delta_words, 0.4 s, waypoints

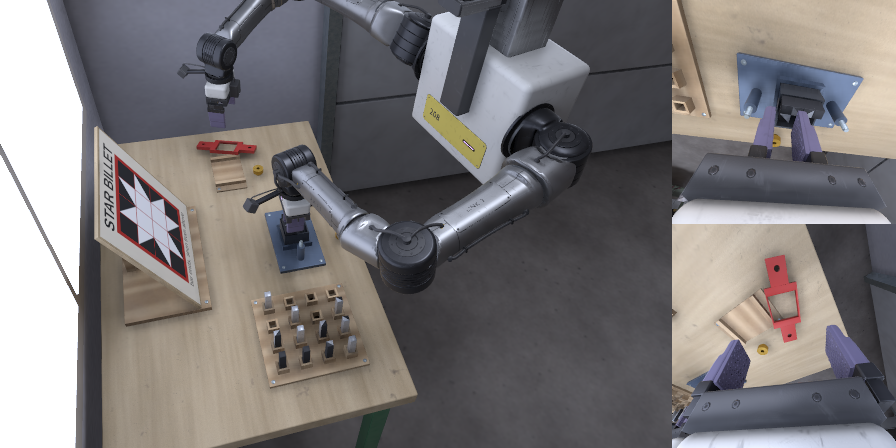R -237 895 1179, 0 100 0, 11 0 99, 94. L -34 943 843, 0 100 0, -28 0 96, 23. Camera 1034, 5 75 66, 100 -7 0

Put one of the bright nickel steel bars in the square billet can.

R right 0 L left 32 up 16 near 137
